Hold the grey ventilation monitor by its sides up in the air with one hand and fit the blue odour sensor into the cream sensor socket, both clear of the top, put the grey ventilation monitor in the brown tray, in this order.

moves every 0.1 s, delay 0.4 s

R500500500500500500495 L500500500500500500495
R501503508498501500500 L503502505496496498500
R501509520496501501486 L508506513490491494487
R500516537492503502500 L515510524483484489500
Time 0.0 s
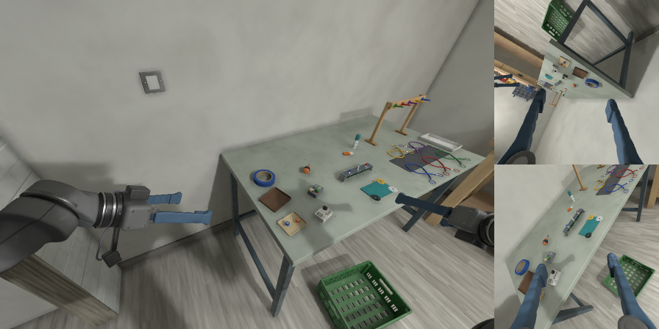C537 R627606340506560580589533468124e622614220 L465593332562558552426522564124e360588254

R497522551489503504483 L522514532477477484486
R491526561487505504500 L527517537472472481500
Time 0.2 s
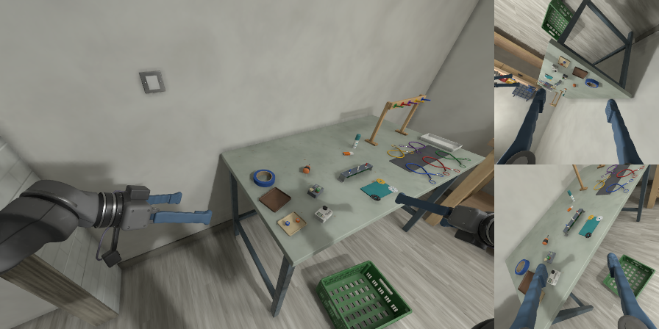C537 R627606340507560580589533468124e622614220 L465593332562558552426522563124e360588254

R485527566485505504491e539456575 L531519540469468479491
R479527565485506504500e537445579 L532519541468466478500
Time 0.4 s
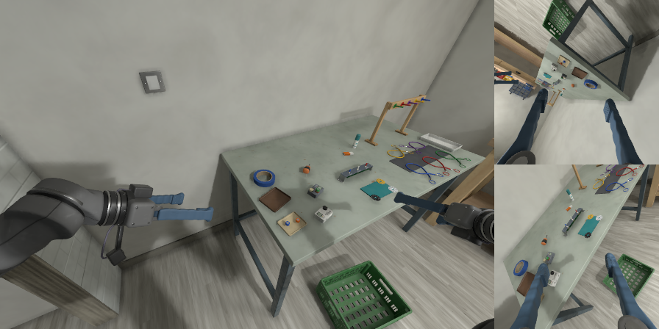C537 R627607344507562578588533467110e624613222 L466594334562559552424528558111e361589256

R474526563484506503490e534430581 L533520540467464478491
R475523552486506503500e526425572 L530518534471468480500
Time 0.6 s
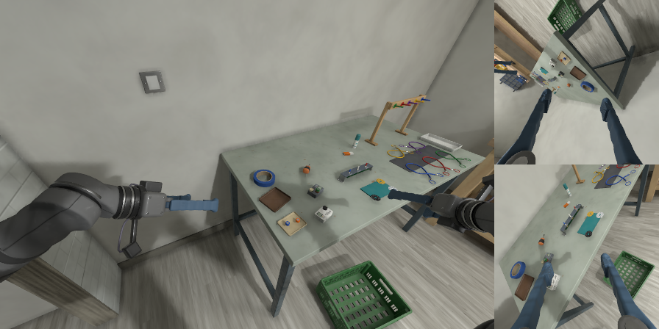C537 R626611352507567574587533463100e628610229 L469596339561560552421542544103e365591262

R480517539489505502500e517431558 L524515526478474484500
R485513526492504502500e509445543 L518510519484480488500
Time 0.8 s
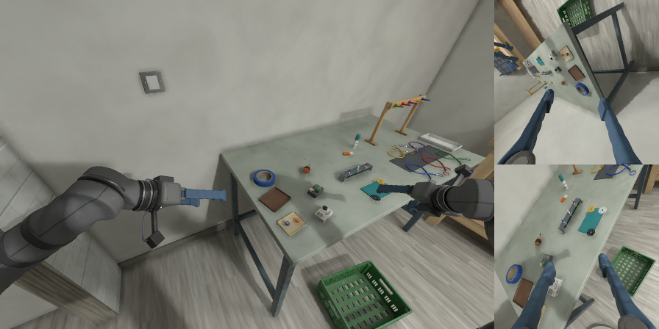C537 R624615363507573568585532458091e634605241 L474599345559562552421557522094e370593269

R486510521494503502500e503457536 L514508515487483491500
R488510519494502502500e497476532 L514508514488485491500
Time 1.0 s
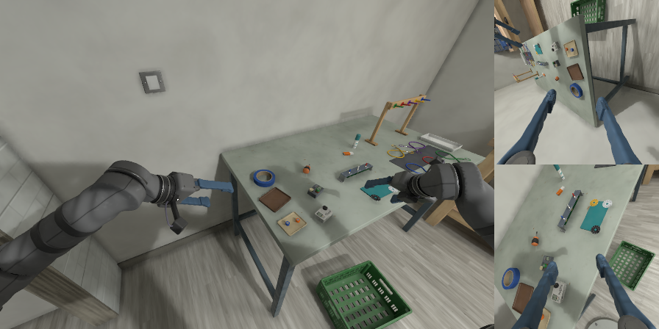C537 R620618370507577563584530454081e640595254 L478602350557564551424565502085e376595276

R488510520494503502491e488504533 L515509514487483490491
R483513524492504502500e477529541 L518511518484479488500
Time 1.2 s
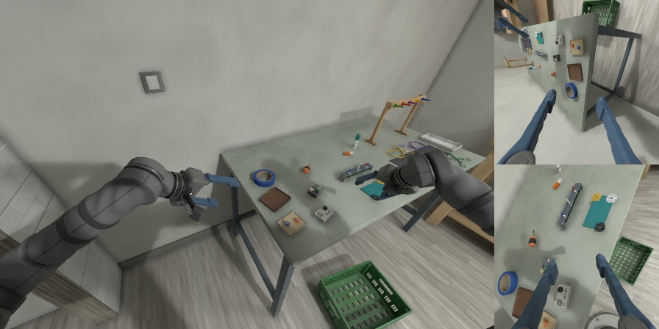C537 R616622379508582556582527449081e644583265 L483605355555566551434572477085e382596281

R475517529490504502483 L523513522480474485483
R467519533487505502500e460532560 L527516526477469482500
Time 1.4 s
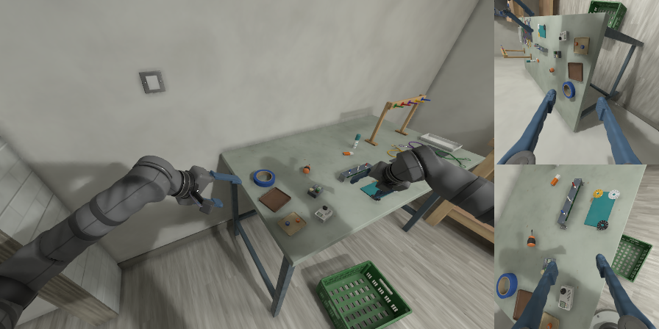C537 R613624382509584553581526447081e644575271 L485606358554567551440573467085e385597284

R462520535486505502500e457518565 L529518528474465481496
R460520534485506502500e456504565 L531519528473462479500
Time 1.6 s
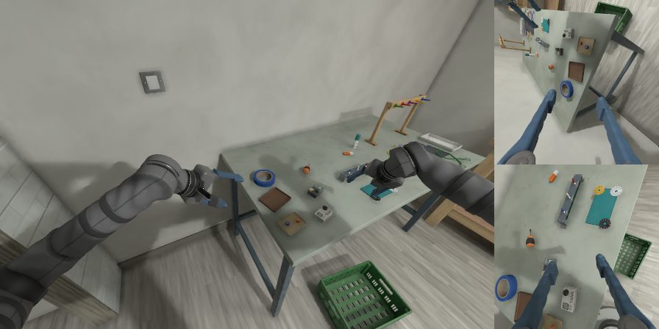C537 R612625385509586550579524444080e643574276 L488608360553568551448573456085e388598286

R460520533485506502500e455495562 L532519529473460479500
R462519530485507501500e453489559 L532519528473459478500
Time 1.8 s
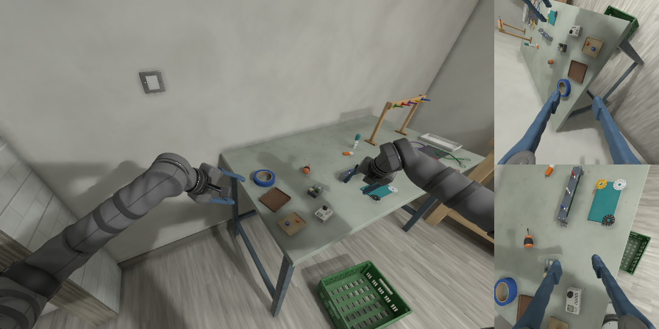C537 R610628388509588546578523442064e639580283 L490609363552569551457572446068e393599288

R463519528485507501500e452486555 L531519527474458478500
R468516523487506501500e456484546 L530519526475459479500
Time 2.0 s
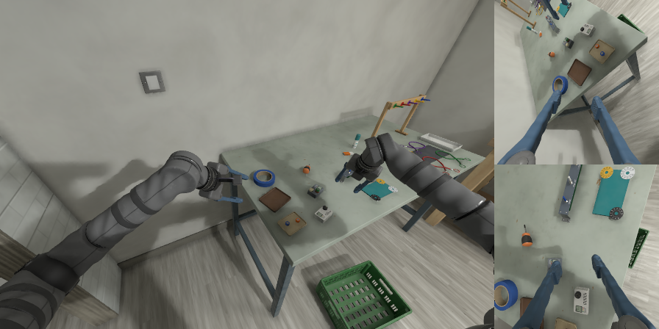C537 R604631393509592539576519438064e632584293 L495612367550571551476567430064e399600292

R475513518490505500500e462484537 L529518525477460480500
R480510514492504500500e468486528 L525515522480464482500
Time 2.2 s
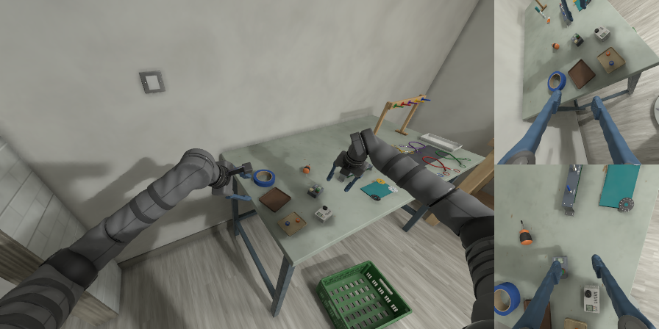C537 R596636400508596528573513433064e625584303 L501616373547573550505554416064e406601295

R483509512493504500500e471487524 L521513517484470485500
R488506509e478490517 L516510514487475488500
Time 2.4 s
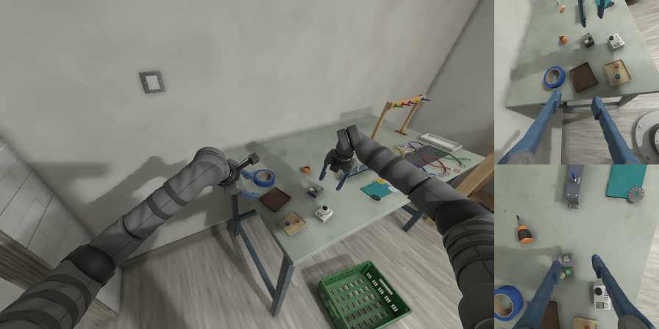C537 R592638403509597522571509430064e618582312 L505618376545575549524543413064e414602297

L514509513489478489500
L511507509492484492500
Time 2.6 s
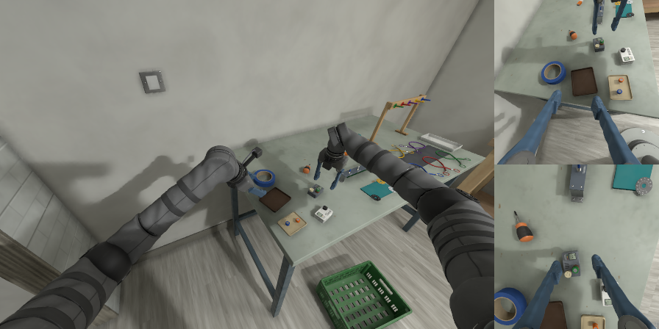C537 R587641407509599514568504427064e611580318 L510621381542577549552524418064e422603299

L506504505495490495500
L503502502
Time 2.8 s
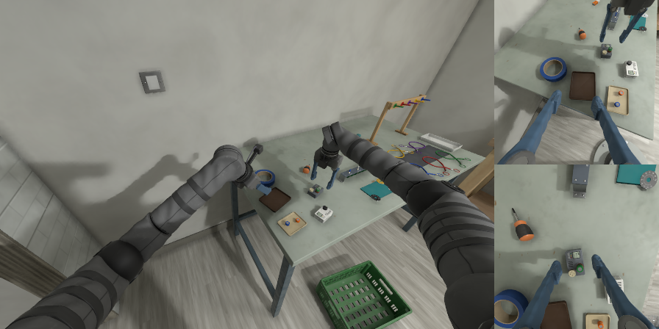C537 R584642409509599510567501426064e606578323 L514623384540578548566512426064e428603300

hold
hold
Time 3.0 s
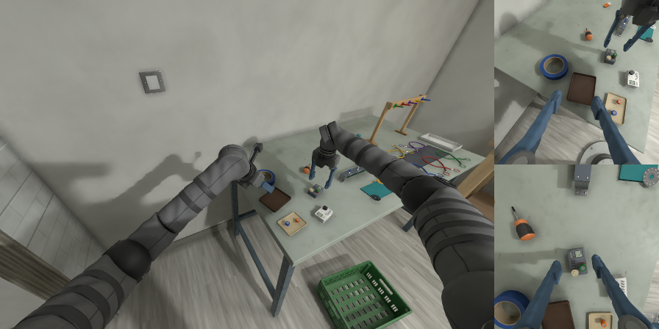C537 R583643409509599508566500425064e603576325 L516625386539579548575504434064e433603301

R500500500499500500500 L500500500
hold
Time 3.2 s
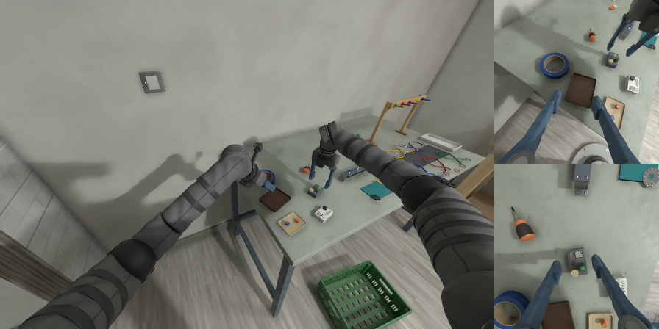C537 R583643410509599508566500425064e603576325 L517625387538579548578501437064e435603301

hold
hold
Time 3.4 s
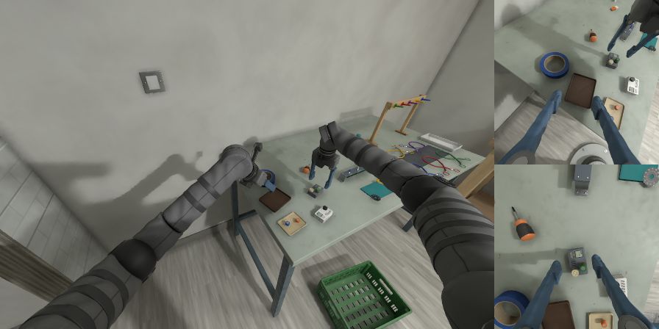C537 R583643410509599508566500425064e603576325 L517625387538579548579500438064e436603301

hold
R500510500500500500494
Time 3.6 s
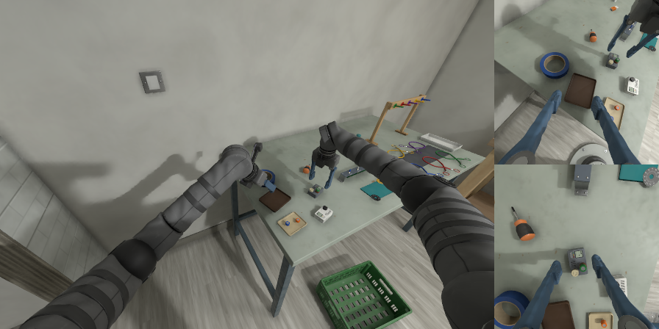C537 R583643410509599508566500425064e603576325 L517625387538579548579500438064e436604301

R501519501e499504500
R501527501500499500500e498507499
R502528501
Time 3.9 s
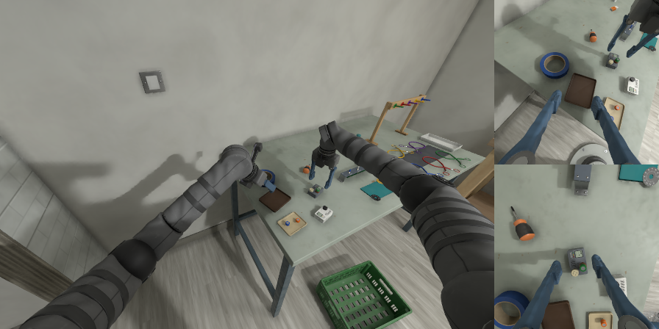C537 R583643410509599508566500425064e603576325 L517625387538579548579500438064e436604301

R501525500
R502521500
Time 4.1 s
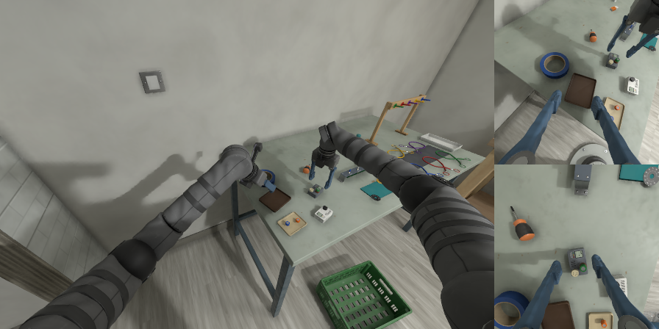C537 R583644410509599508566500425064e603576325 L517625387538579548579500438064e435604301

R501517500
R500514500
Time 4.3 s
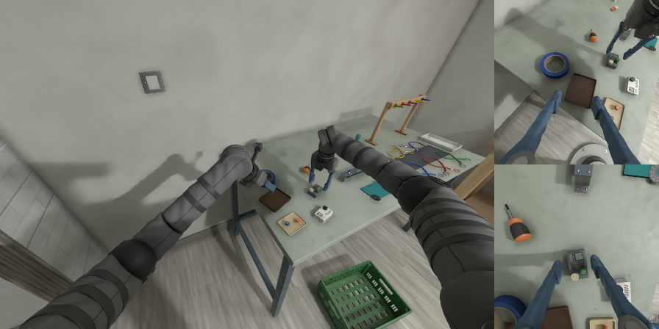C537 R583648410509599507566499425058e602577325 L517626387538579548579500438064e435604301

R500510500
hold
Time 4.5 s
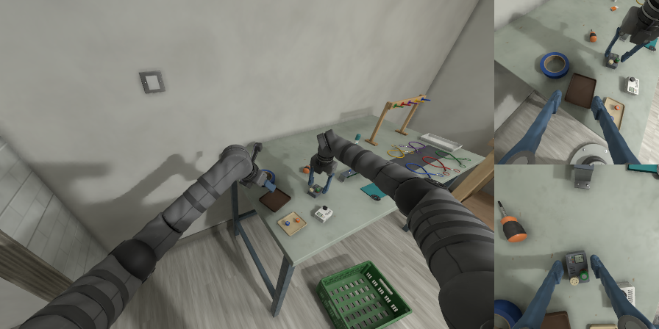C537 R583652410509599507567499426058e601579325 L517626387538579548579500438064e435604301

hold
R500500501500500500460
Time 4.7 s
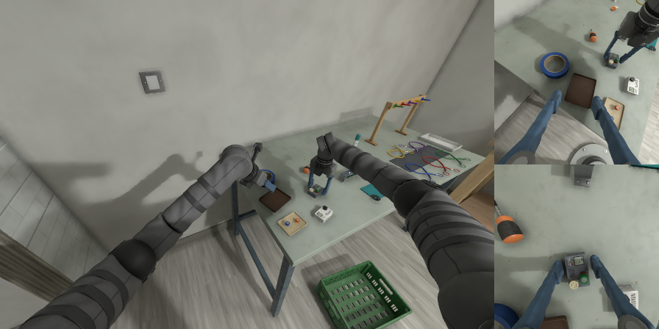C537 R583655410509599508567499426058e600580325 L517625387538579548579500438064e435604301

R500500501500500500460
R500500500500500500460
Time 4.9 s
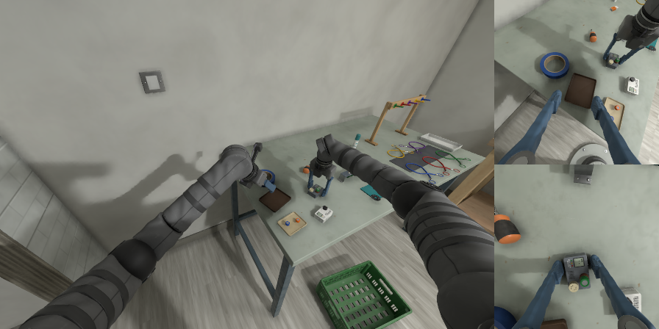C537 R583657410509599508567499426058e600581325 L517625387538579548579500438064e435604301

R500500500
hold
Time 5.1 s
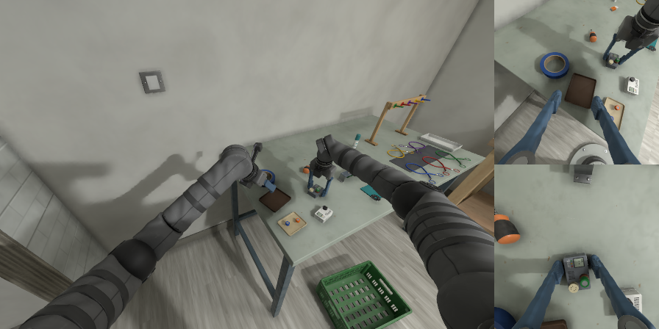C537 R583657410509599508567500426058e600581325 L517625387538579548579500438064e435604301

hold
hold
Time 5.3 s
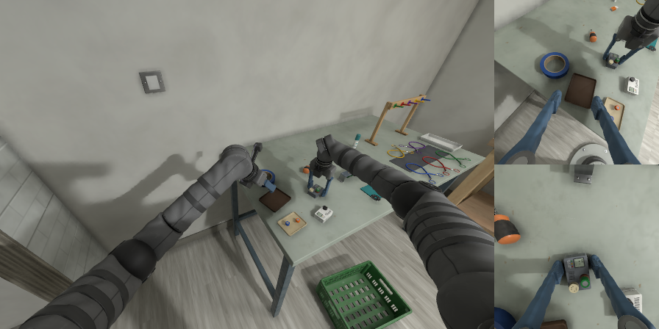C537 R583657410509599508567500426058e600581325 L517625387538579548579500438064e435604301

R500500500500500500460
R500500500500500500490
R500500500500500500490
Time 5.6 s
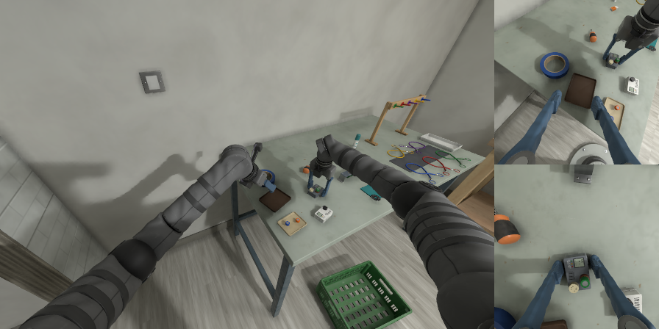C537 R584657410509599508567499426053e600581325 L517625387538579548579500438064e435604301

R500500500500500500490
hold
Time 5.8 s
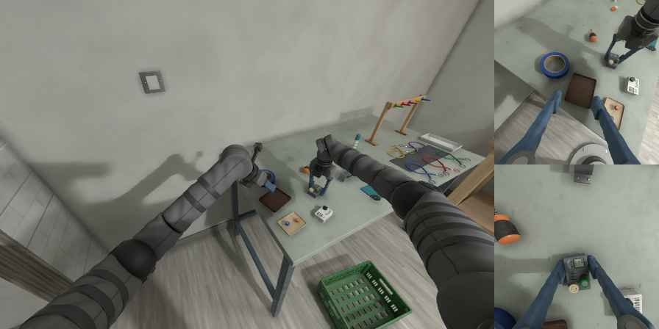C537 R583657410509599508567499426043e600581325 L517625387538579548579500438064e435604301

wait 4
R499493500
R497486499
R492474498501499500500
R485466497
R474464495500497500500
R463468492499497500500
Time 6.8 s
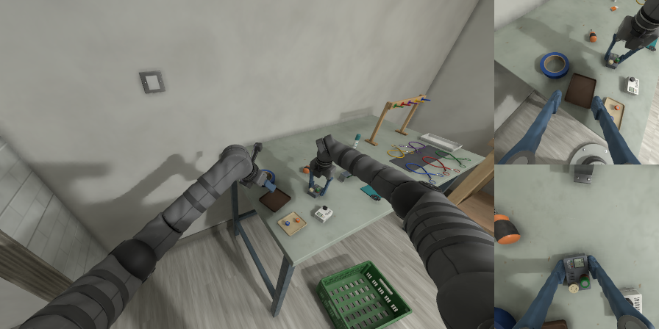C537 R583657410509599508567499426043e600581325 L517625387538579548579500438064e435604301

R450477489499496500500
R440485488499495500500
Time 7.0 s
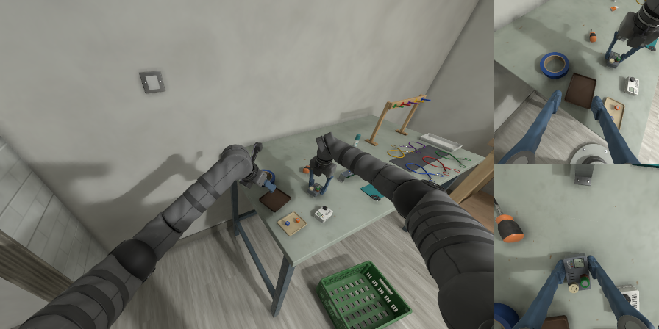C537 R583654410509599508567500426043e601580325 L517625387538579548579500438064e435604301

R434491486499494500500e481494511
R431494486500494501500e477495513
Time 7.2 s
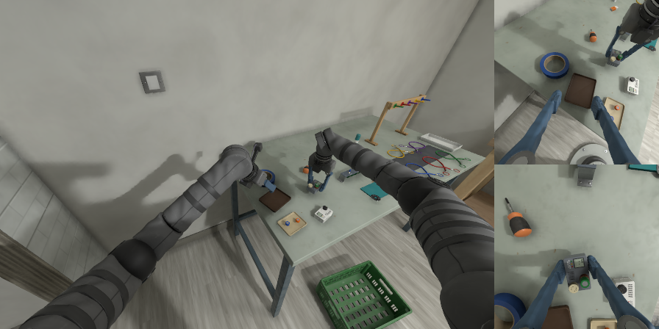C537 R579648409509599509568500426043e602577325 L517625387538579548579500438064e435604301

R430495486500494501500
R430496485500494501500
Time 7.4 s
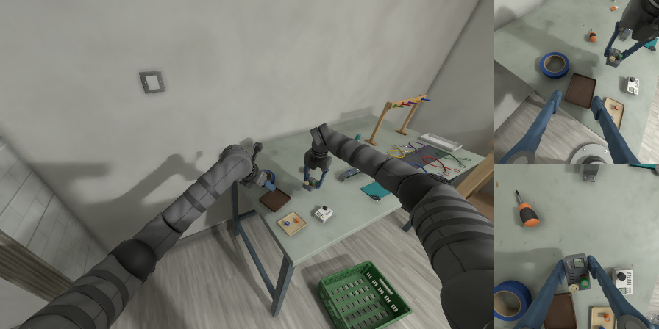C537 R573643408509599509569500428043e601575326 L517626387538579548579500438064e435604301

R431496486500494500500
R435496486499494500500e467492514
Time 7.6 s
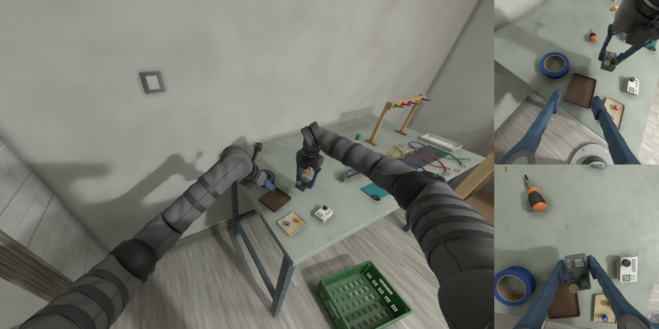C537 R563642406509599509571500430043e599575328 L517626387538579548579500438064e436604301

R447497489
R462497492500497501500
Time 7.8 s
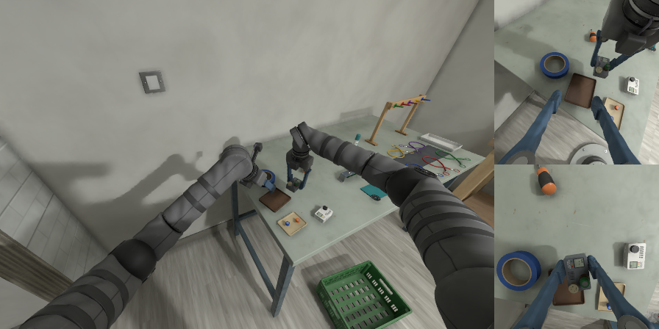C537 R552641403508599509574500432043e595574330 L517625387538579548579500438064e436604301

R478498495500498501500
hold
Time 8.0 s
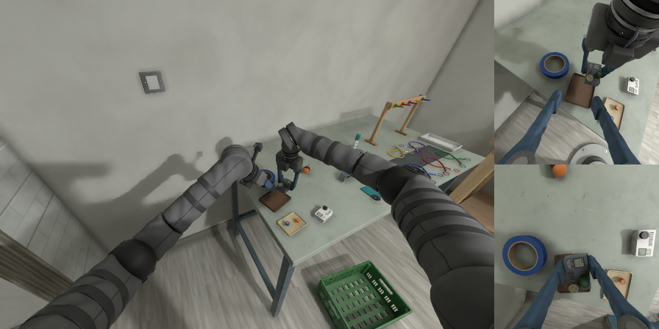C537 R541640401508599510576500435043e590574332 L517626387538579548579500438064e436604301

hold
hold
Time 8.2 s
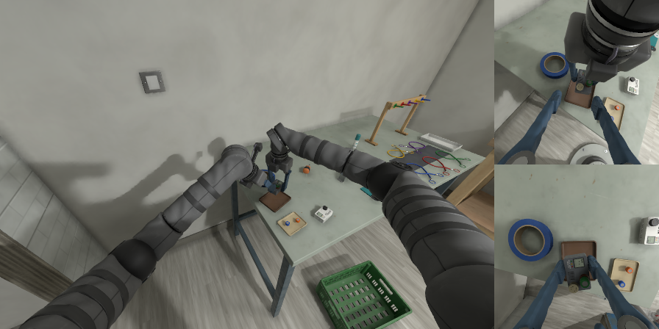C537 R531640399508599509578500437043e585573334 L517626387538579548579500438064e436604301

hold
hold
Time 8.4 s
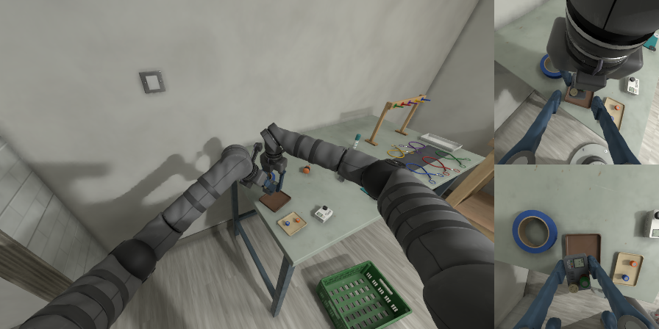C537 R527639398508599509578500438043e583572335 L517625387538579548579500438064e436604301

hold
L502508503500500500494
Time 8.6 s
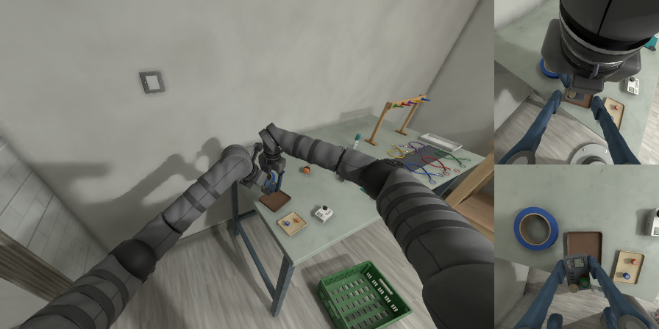C537 R526639398507599510579500438043e582572335 L517625387538579548579500438064e436604301

L504516505
L506523507
L506524507
L505522506
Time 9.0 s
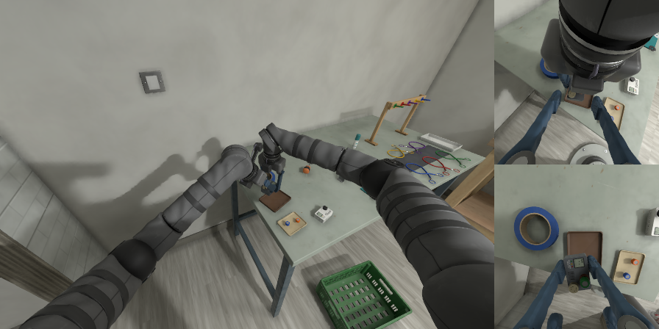C537 R526639398507599510579500438043e582572335 L517625387538579548579500438064e435604301

L504518505
L503515503
